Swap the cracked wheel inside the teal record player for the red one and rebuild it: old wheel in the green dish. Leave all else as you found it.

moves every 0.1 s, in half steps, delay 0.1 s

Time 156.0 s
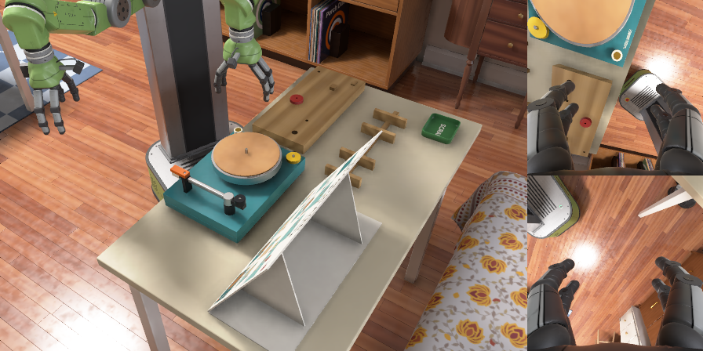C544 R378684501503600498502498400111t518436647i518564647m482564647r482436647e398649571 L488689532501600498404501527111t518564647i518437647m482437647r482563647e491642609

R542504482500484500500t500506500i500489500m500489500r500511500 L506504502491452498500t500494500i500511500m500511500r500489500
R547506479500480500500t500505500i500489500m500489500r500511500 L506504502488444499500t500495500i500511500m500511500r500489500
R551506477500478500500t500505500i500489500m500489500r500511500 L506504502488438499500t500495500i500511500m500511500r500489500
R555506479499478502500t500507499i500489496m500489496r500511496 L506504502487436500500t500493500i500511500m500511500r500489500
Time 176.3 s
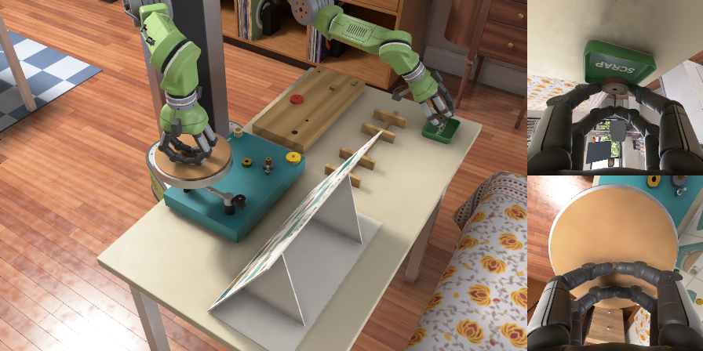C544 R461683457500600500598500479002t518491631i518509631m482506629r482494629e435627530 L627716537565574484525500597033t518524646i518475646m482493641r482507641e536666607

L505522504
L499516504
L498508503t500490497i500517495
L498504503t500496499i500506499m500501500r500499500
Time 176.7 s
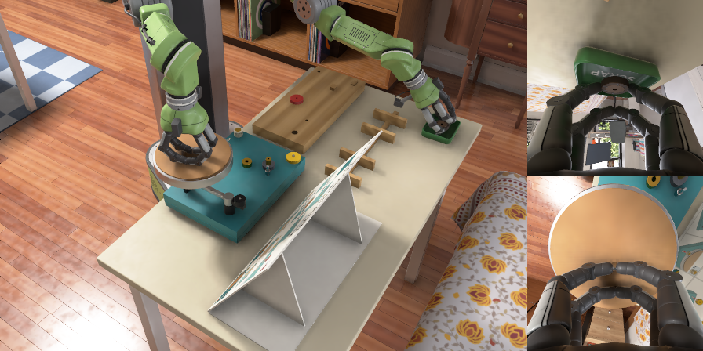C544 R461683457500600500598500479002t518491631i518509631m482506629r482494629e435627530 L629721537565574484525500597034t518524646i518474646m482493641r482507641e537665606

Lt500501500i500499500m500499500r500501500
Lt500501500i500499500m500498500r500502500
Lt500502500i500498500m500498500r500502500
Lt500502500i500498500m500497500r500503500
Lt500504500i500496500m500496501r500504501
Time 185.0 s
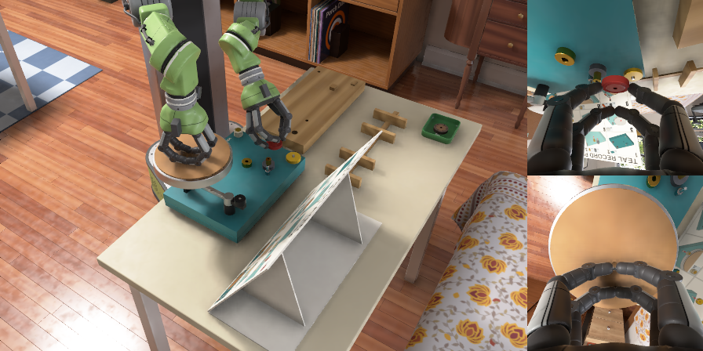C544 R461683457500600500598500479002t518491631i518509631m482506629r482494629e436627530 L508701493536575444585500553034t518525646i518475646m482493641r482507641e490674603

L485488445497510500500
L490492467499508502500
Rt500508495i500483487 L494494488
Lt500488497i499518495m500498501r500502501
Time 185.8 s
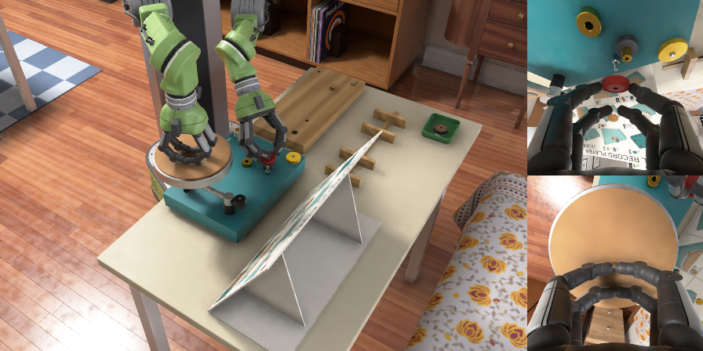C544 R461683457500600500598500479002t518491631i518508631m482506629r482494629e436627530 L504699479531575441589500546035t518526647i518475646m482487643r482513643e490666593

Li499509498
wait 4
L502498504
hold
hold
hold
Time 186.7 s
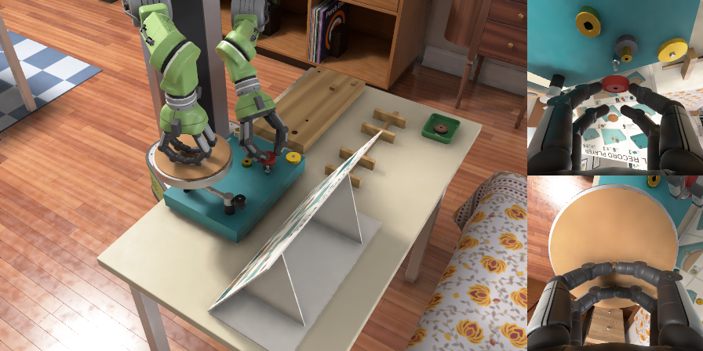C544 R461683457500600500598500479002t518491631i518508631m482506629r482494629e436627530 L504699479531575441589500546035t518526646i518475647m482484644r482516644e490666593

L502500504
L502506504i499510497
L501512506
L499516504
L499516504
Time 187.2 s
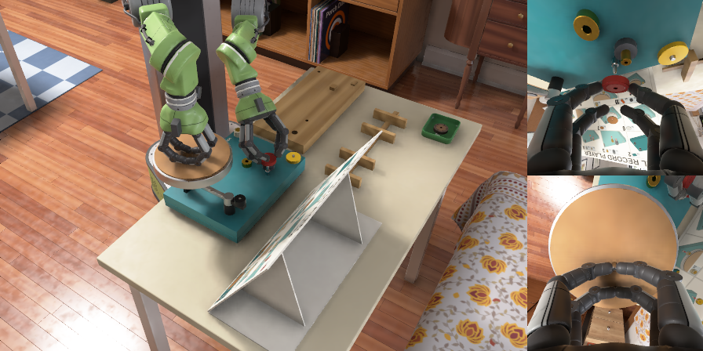C544 R461683457500600500598500479002t518491631i518508631m482506629r482494629e436627530 L504701479531574441589500546035t518526646i518475646m482484644r482516644e490666593

L499516504i499510498
L502516504i499510498
L500516503i499510497
L500514503i499510497
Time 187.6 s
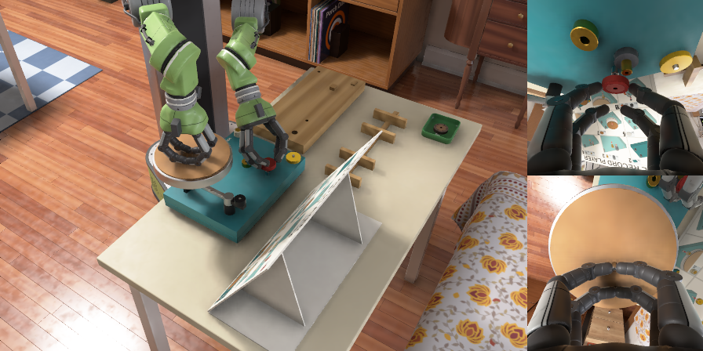C544 R461683457500600500598500479002t518491631i518508631m482506629r482494629e436627530 L504705479531574441589500546035t518525646i518474647m482484644r482516644e490667594

L501514506t501492498i499512496m500502499r500498499
L502508504t501494499i499510497m500499500r500500501
L502506504t500495499i499508498m500499500r500501500
Lt500499499i500503499m500499500r500501500
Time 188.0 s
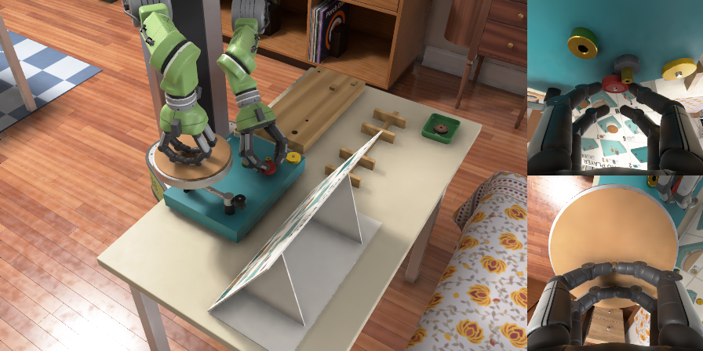C544 R461683457500600500598500479002t518491631i518508631m482506629r482494629e436627530 L504708479531575441589500546035t519525646i518474646m482484644r482516644e490668594

L501498506t499500500i500499500
Lt500501500i500499500m500499500r500501500
Lt500502500i500499500m500498500r500503500
Lt500503500i500498500m500497500r500504500
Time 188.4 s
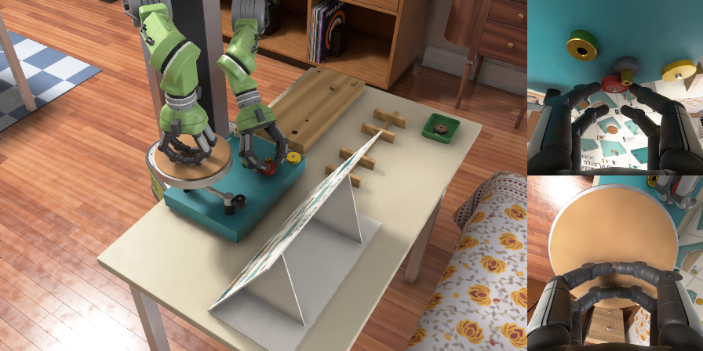C544 R461683457500600500598500479002t518491631i518508631m482506629r482494629e436627530 L504708479531575441589500546038t518526646i518472646m482483644r482517644e490668594

Lt500505500i500496500m500492501r500508501
Lt500503500i500496500m500489502r500510502
Li500498500m500490502r500510502
Lm500493501
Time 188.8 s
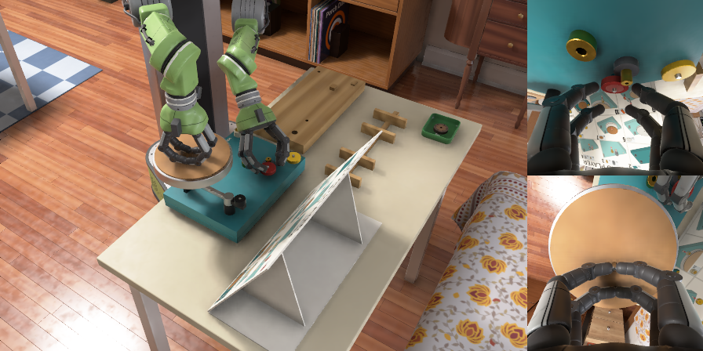C544 R461683457500600500598500479002t518491631i518508631m482506629r482494629e436627530 L504708479531575441589500546046t518531646i518469646m482475645r482525645e490668594

Lm500496501r500504501
hold
hold
L499494504t500502500i500498500m500497500r500503500
L499488504
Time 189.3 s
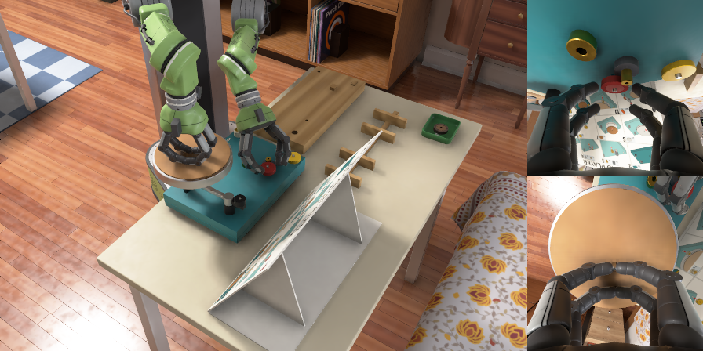C544 R461683457500600500598500479002t518491631i518508631m482506629r482494629e436627530 L504708479531575441589500546046t518531646i518469646m482469646r482530647e490668594

R503494510 L499480507
R509494515 L502472514
R515494522 L509464525500498500500
R524494531 L518458535502494501500
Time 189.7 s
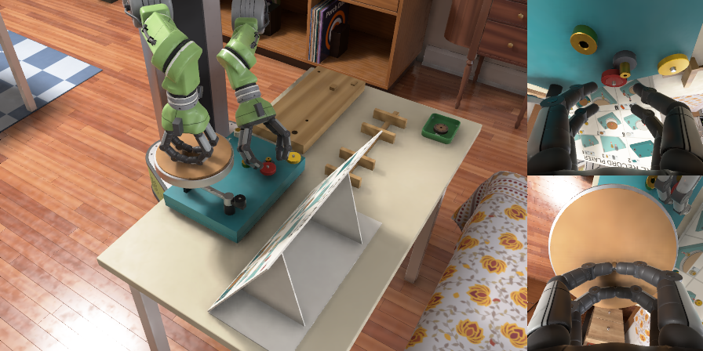C544 R462683458500600500598500479002t518491631i518508631m482506629r482494629e436628531 L504704481531574441589500546049t518533646i518467646m482467646r482533647e490668595

R532494540 L530454549503492502500
R540494547t500509494i500484488 L538452561503490502500
R549494554 L545452569505490504500
R554494561 L547454570506488502500
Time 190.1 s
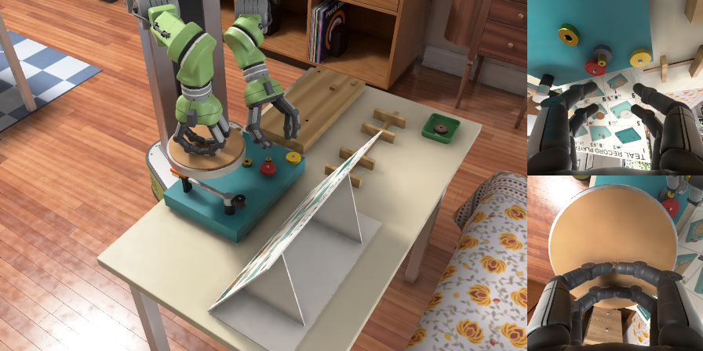C544 R469683465500600500598500479002t518491631i518508631m482506629r482494629e438632535 L511695491533576443586501551050t518533646i518467646m482467646r482533647e492671600

R557496563 L550452572506488502500
R557498563 L549452574506488502500
R552504557 L550452572506486502500
R544508550 L547454570506486502500
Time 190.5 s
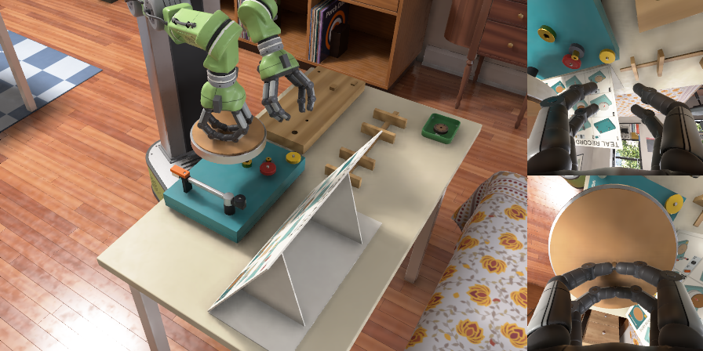C544 R481683478500600500598500479002t518491631i518508631m482506629r482494629e443636543 L521685506535578449582501557050t518533646i518467646m482467646r482533647e495673606

R535514540 L543460565506488502500
R526518531 L536466554504490501500
R518524522 L526474538504492501500
R510530516 L516482525
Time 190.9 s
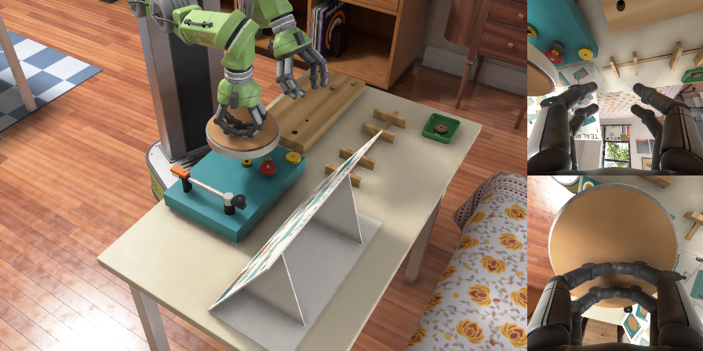C544 R488687485499600500598500478002t518491631i518508631m482506629r482494629e447640548 L529678518538580453578501563050t518533646i518467646m482467646r482533647e498672610

R504532508 L509492515
R499532504 L502496507500498500500
R500526503 L500498503
R498522503
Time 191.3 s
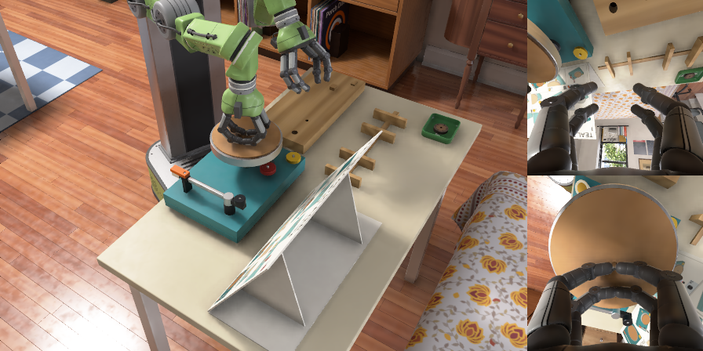C544 R489695486499600500598501479002t518491631i518508631m482506629r482494629e447645549 L531676520538581455576500565050t518533646i518467646m482467646r482533647e499671610

R499516504
R499512504
R500506503
R499502502
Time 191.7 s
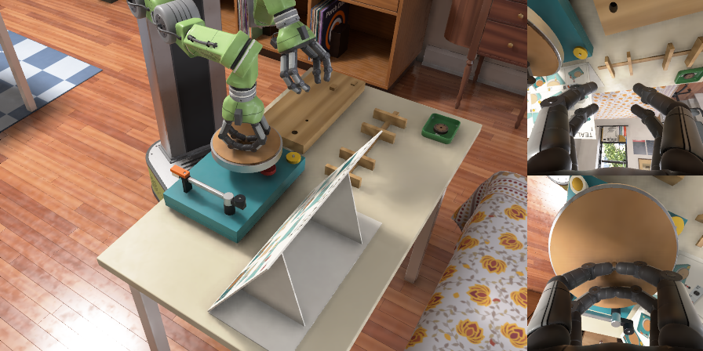C544 R489699486499600500598501479002t518491631i518508631m482506629r482494629e447648549 L531676520538581455576500565050t518533646i518467646m482467646r482533647e499671610

hold
R498496503
R499496504
hold
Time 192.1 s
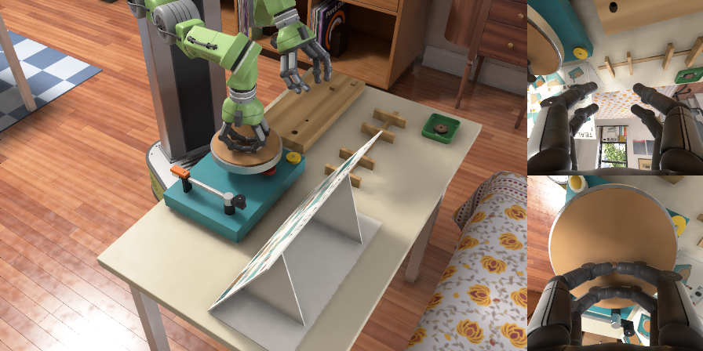C544 R489700486500600500598500479002t518491631i518508631m482506629r482494629e447649549 L531676520538581455576500565050t518533646i518467646m482467646r482533647e499671610

hold
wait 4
R499496502
hold
R499494502
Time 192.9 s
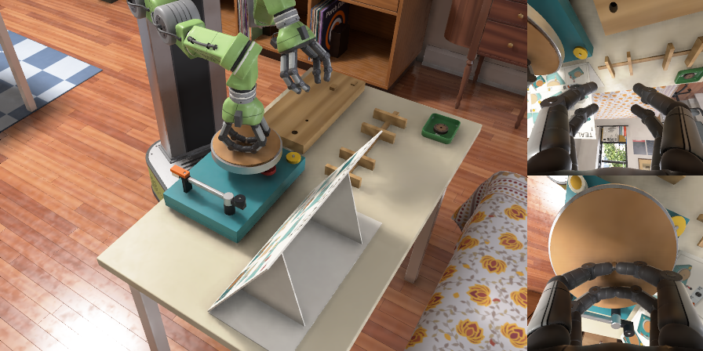C544 R489700486500600500598500479002t518491631i518508631m482506629r482494629e447649549 L531676520538581455576500565050t518533646i518467646m482467646r482533647e499671610

hold
hold
R499496502
R499498502
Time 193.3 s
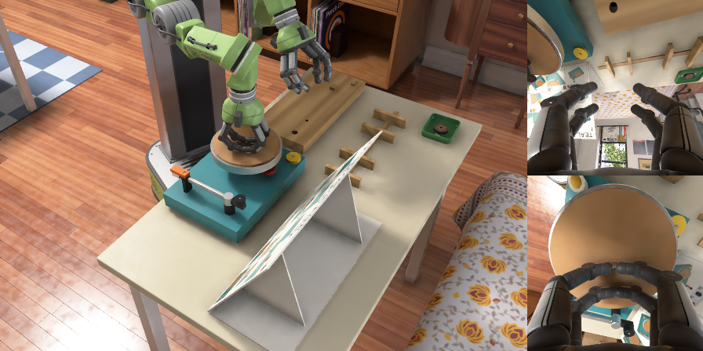C544 R489700486500600500598500479002t518491631i518508631m482506629r482494629e447649549 L531676520538581455576500565050t518533646i518467646m482467646r482533647e499671610

R500500503
R500502503
R500502503
R498502503
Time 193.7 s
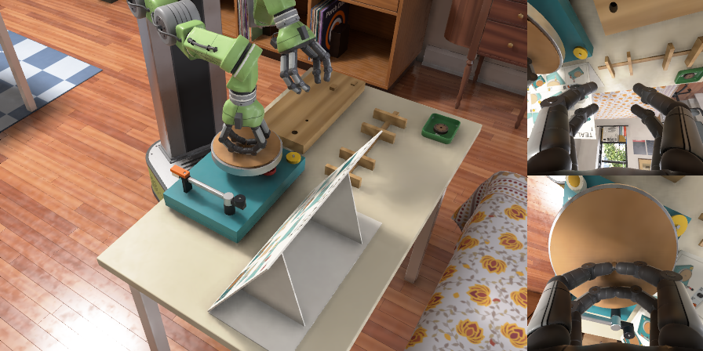C544 R489701485500600500598500479002t518491631i518508631m482506629r482494629e447649549 L531676520538581455576500565050t518533646i518467646m482467646r482533647e499671610

hold
hold
hold
R500498503
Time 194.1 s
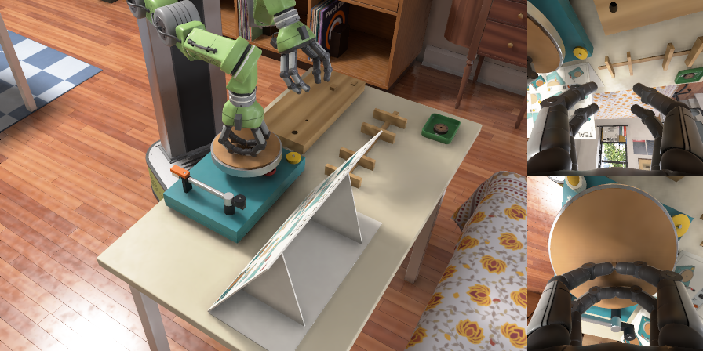C544 R489702485500600500598500479002t518491631i518508631m482506629r482494629e447650549 L531676520538581455576500565050t518533646i518467646m482467646r482533647e499671610

R500504503
R499508504
R498512503
R498514503
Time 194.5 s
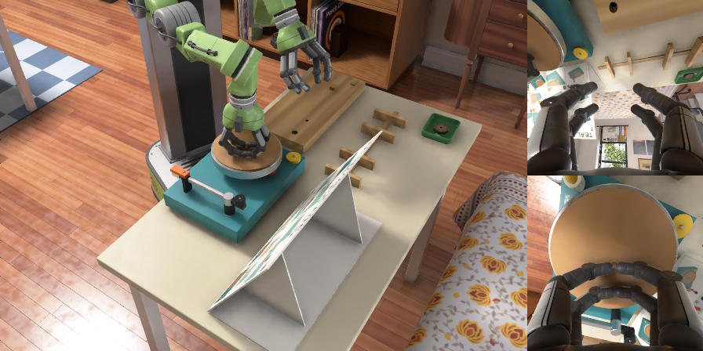C544 R489704485499600500598501479002t518491631i518508631m482506629r482494629e447651549 L531676520538581455576500565050t518533646i518467646m482467646r482533647e499671610

R498514503
R499510504
R499508502t500507495i500487492m500490494r500510494
Rt500502498i500495497m500496498r500504498
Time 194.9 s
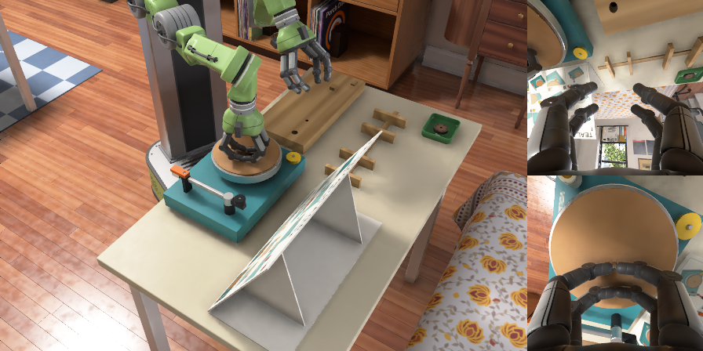C544 R489707485500600500598500479002t518491631i518508631m482506629r482494629e446653550 L531676520538581455576500565050t518533646i518467646m482467646r482533647e499671610

Rt500499500i500501500m500501500r500499500
Rt500499500
R499498504t500498500i500502500m500502500r500498500
Ri500502500m500502500r500498500
Rt500495499i500506499m500506500r500494500
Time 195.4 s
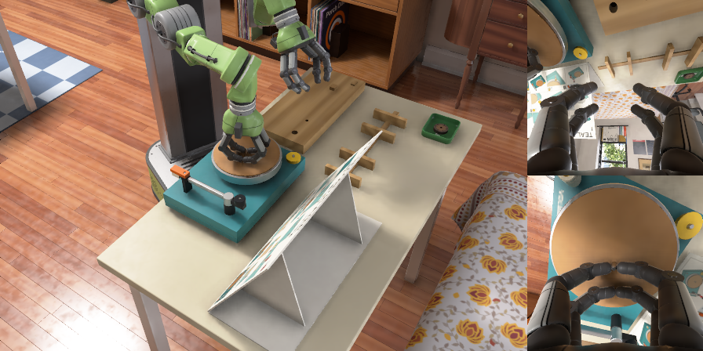C544 R489708485500600500598500479006t518488632i518510632m482507630r482493629e446653549 L531676520538581455576500565050t518533646i518467646m482467646r482533647e499671610

Rt500493499i500508499m500510500r500490500
Rm500509501r500491501
Rt500497500
hold
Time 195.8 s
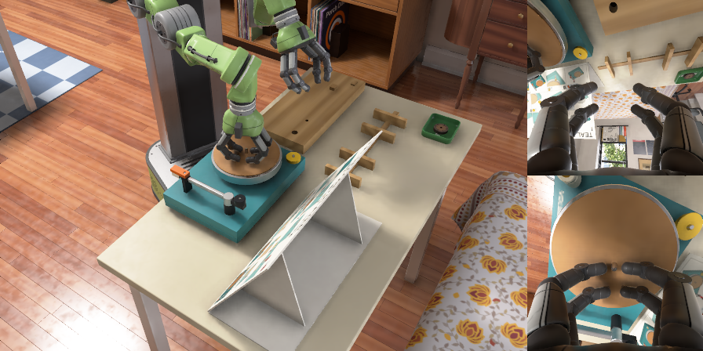C544 R489708485500600500598500479019t518482631i518517630m482516630r482484630e446653550 L531676520538581455576500565050t518533646i518467646m482467646r482533647e499671610

hold
Rt500499500i500501500m500502500r500498500
R500492503t500493500i500507500m500508500r500492500
R499486502t500488501i500512500m500513500r500487500
R499474502t500485505i500517507m500517507r500483507e502482497
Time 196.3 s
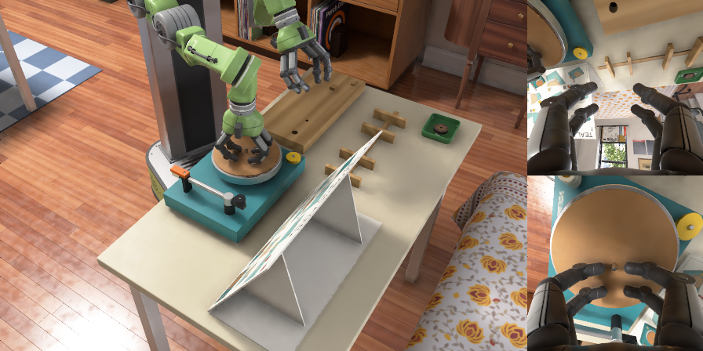C544 R489707486500600500598500479025t518479631i518520631m482520630r482480630e446653549 L531676520538581455576500565050t518533646i518467646m482467646r482533647e499671610

R496464502497500500500t500486510i500518514m500518514r500482514e500478500 Le502498501
R493450502491500498500t500484514i500514513m500513513r500487513
R488446503487500497500i500511509m500511509r500489509
R481436498479500494500i500506504m500506504r500494504
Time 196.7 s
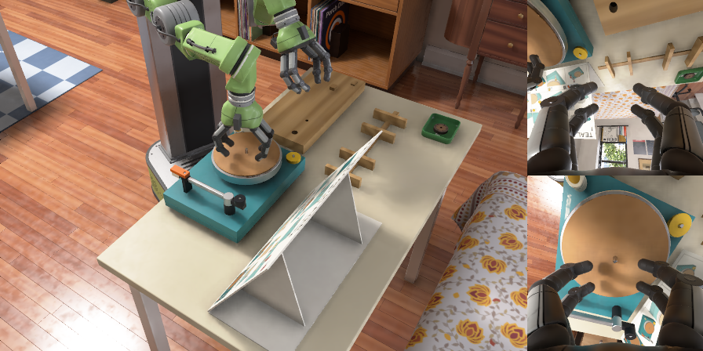C544 R489701485500600498598499479065t518460641i518541643m482541643r482459643e446650551 L531676520538581455576500565050t518533646i518467646m482467646r482533647e499671611

R477434497472500493500t500498501i500504502m500504502r500496502
R474434497468500492500
R471436498468500492500t500498500
R474442497471500492500
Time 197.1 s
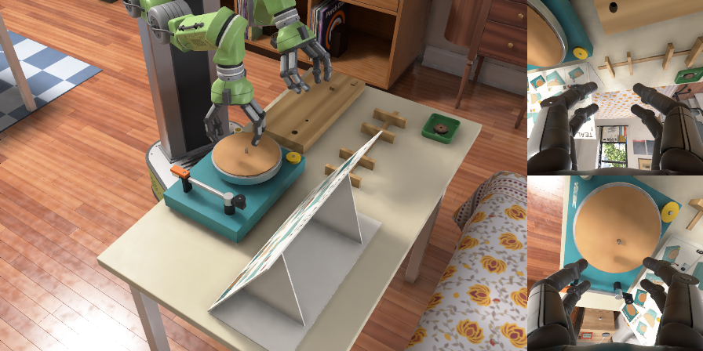C544 R484687484505598479597490480078t518454647i518548647m482548647r482452647e441654558 L531676520538581455576500565050t518533646i518467646m482467646r482533647e499671611

R478452498475500493500t500499500
R486466499482500496500
R491478498488500499500
R496490499
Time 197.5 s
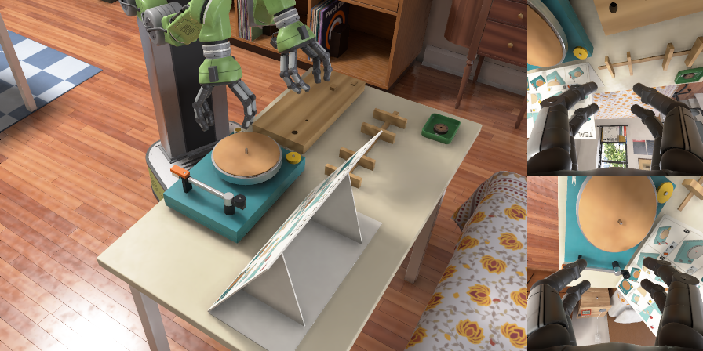C544 R480677483510592462597482482080t518452647i518548647m482548647r482452647e437658563 L531676520538581455576500565050t518533646i518467646m482467646r482533647e499671610

R499496502
hold
hold
hold
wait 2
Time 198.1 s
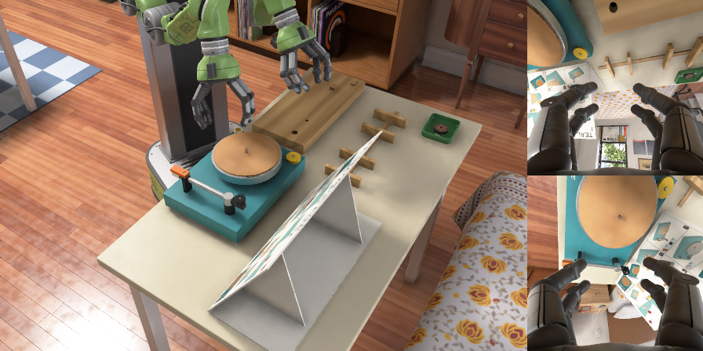C544 R479676482510591460597481483080t518452647i518548647m482548647r482452647e436658564 L531676520538581455576500565050t518533646i518467646m482467646r482533647e499671610

R500500503
hold
hold
hold
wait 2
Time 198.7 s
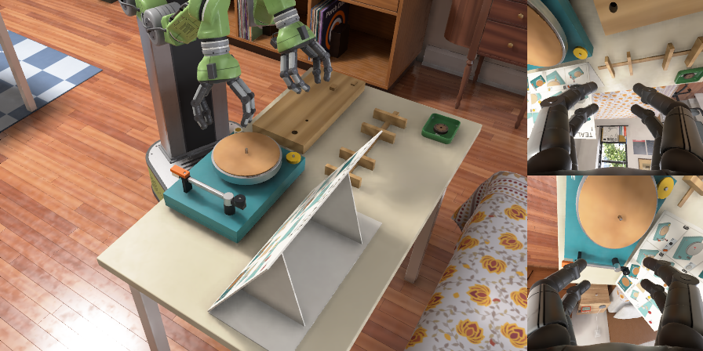C544 R479676482510591460597481483080t518452647i518548647m482548647r482452647e436658564 L531676520538581455576500565050t518533646i518467646m482467646r482533647e499671610

hold
hold
hold
hold
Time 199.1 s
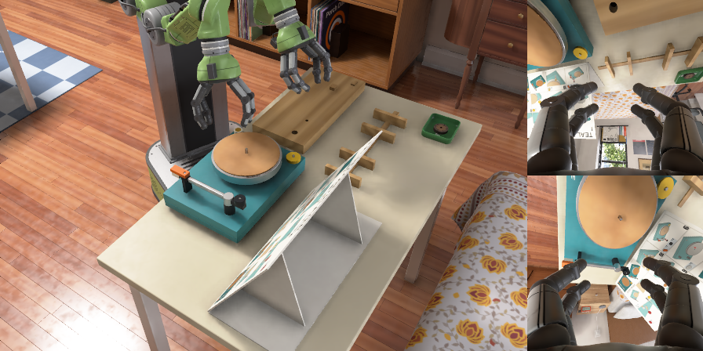C544 R479676482510591460597481483080t518452647i518548647m482548647r482452647e436658564 L531676520538581455576500565050t518533646i518467646m482467646r482533647e499671610

done
